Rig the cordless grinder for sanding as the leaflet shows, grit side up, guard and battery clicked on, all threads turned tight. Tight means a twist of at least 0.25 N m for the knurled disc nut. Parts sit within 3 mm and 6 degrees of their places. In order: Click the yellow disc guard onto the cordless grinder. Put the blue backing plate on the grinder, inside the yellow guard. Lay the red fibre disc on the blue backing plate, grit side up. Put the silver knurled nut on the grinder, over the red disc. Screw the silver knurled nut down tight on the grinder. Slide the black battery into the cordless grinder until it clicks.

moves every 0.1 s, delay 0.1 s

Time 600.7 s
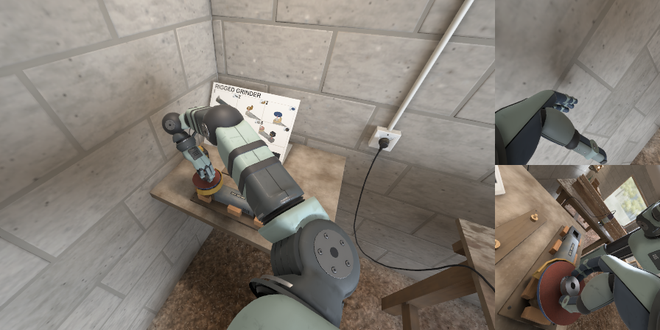C545 R463628366501600500574499432035t513516605i520563605m505563605r492534555e488559337 L383594263494600499585505448081t513511603i518411604m503410605r490410602e426516191 E442545

Rt500504500i500495500m500495500
Rt500499500i500495500m500495500
Rt500501500i500499500m500499500
Rt500506499i500498499m500497499
Rt501513498i499496499m500495498r500500497
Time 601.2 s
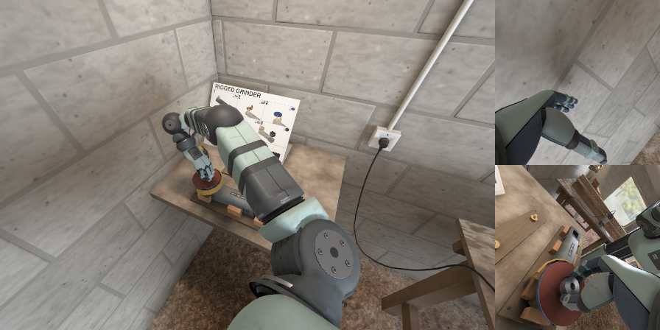C545 R463628366501600500574499432028t513517605i520558606m505559606r492534555e488559337 L383594263494600499585505448081t513511603i518411604m503410605r490410602e426516191 E442545

R500500498501501500500t501516496i499493498m500493497
R500500498501510500500t501514496m500492497
R500499498500522501500t501515496i499492498m500491497r500500498
R500499498500538501500r500500498
